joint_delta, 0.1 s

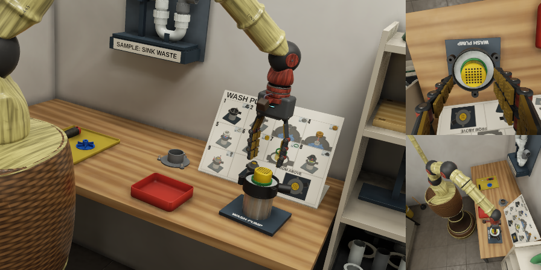R joints 49 34 28 67 0 50 -38, 487 -519 195, -1 0 -100, 18 98 0, 69. Torso joints 309. Base. Camera -635 -738 666, 88 32 -36, 38 -92 11

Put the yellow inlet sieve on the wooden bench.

R500502501500500498501500 B500500500
